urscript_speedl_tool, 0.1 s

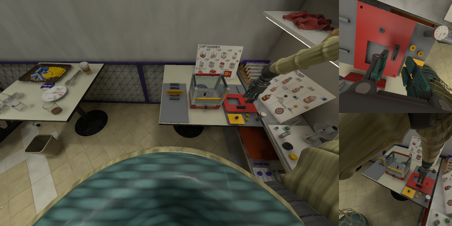R 587 625 582, -1 100 -1, -4 -1 -100, 45. Base. Camera 767, 0 81 58, 100 0 0

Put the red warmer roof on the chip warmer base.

speedl(in_tool([0.004, -0.001, 0.070, 0.00, 0.00, 0.00]), a=5)
rq_move(154)
set_base([0.000, 0.000, 0.00])
